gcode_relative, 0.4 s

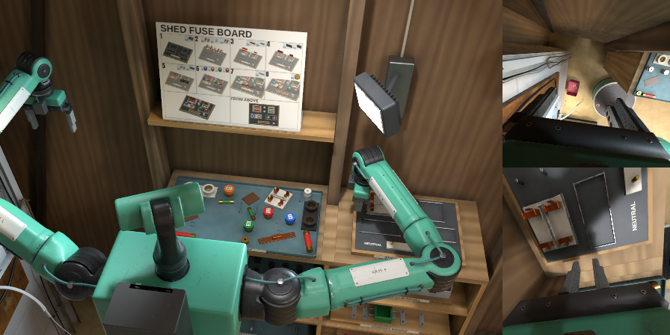R 546 -451 82, 8 1 -100, -99 11 -7, 23. L 500 477 342, 0 0 -100, 0 -100 0, 110. Base. Camera -673 -312 1387, 71 12 -69, 15 -99 -2

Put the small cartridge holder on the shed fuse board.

T1 G91 G1 X-7.7 Y69.3 Z-5.1 A0.1 B-0.9 C-3.6 S23.3
T2 G91 G1 X0.1 Y0.4 Z-0.2
